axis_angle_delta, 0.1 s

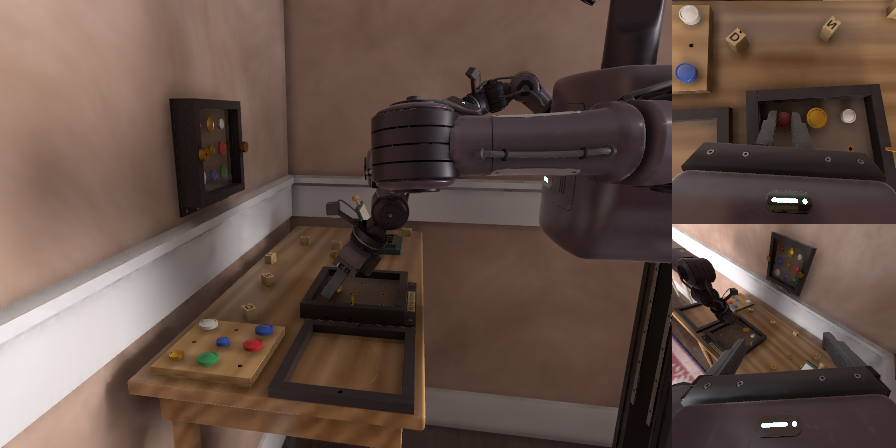R 334 -381 350, 80 48 -36, 59 -74 31, 110. L 521 -31 43, 54 -8 -84, -15 -99 0, 21. Base. Camera 368 771 383, 17 -95 -25, -98 -17 0

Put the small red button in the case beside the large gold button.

right position: 0.0 0.0 0.0; rotation: -0.97 -0.03 0.26 0.1
left position: 0.0 0.0 -0.5; gripper: 0.0
base: 0.0 0.0 0.0
